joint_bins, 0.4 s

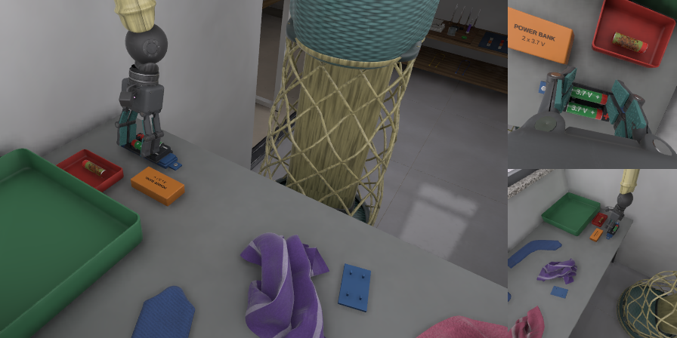R joints 129 28 -8 130 18 22 148, 536 -398 50, 25 -6 -97, -24 -97 0, 63. Torso joints 741. Camera 1203 76 626, -75 -21 -63, -32 95 6

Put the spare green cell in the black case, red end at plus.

128 127 128 128 129 128 128 166 128
